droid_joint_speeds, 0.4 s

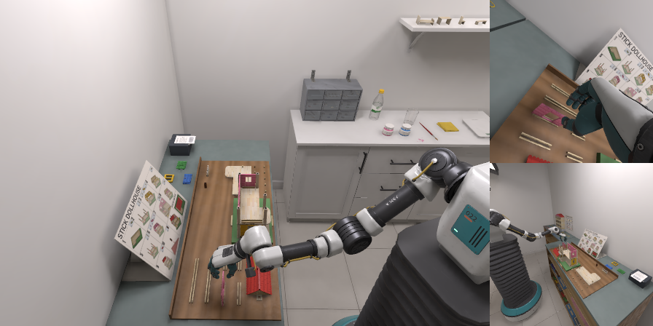R joints 41 3 57 -13 -60 23, 663 -300 133, 5 -3 -100, 93 -37 6, 24, tips 15 27 125, 21 66 126, 4 66 125, -12 67 122, -27 69 110. Torso joints 457. Base. Camera 790 281 1119, -26 -73 -63, -94 33 0

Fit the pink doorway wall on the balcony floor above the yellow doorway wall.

[-0.01, -0.01, -0.05, 0.01, 0.09, -0.03, 0.75, 0.000, 0.000, 0.000, 0.000, 0.000, 0.000, 0.000, 0.000, 0.000, 0.000, 0.000, 0.000, 0.000, 0.000, 0.000, 0.000, 0.000, 0.000, 0.000]
